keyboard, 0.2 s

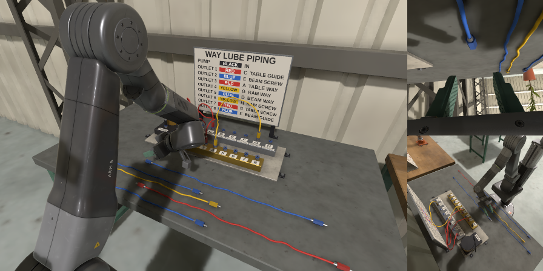R -196 483 659, -71 56 42, -51 0 -86, 44. Base. Camera 1356, 0 53 85, 100 0 0

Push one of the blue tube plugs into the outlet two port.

> a10 f25 w9 q2 x20
